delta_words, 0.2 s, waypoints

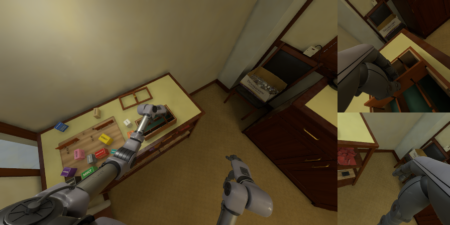R 318 680 23, 0 100 0, 34 0 94, 96, tips 15 -12 123, 26 105 124, 5 106 125, -16 106 122, -40 102 103. L -46 831 414, 8 100 6, -88 10 -47, 0, tips 15 -41 123, 21 -54 125, 5 -53 125, -12 -43 56, -28 -41 51. Base. Camera 1783, 0 88 47, 100 0 0

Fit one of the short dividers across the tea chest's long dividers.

R up 1 tipaway 0t500500500 L down 5 tipaway 0t506466481i498520490m500518489r500501500l500500500 B500500500
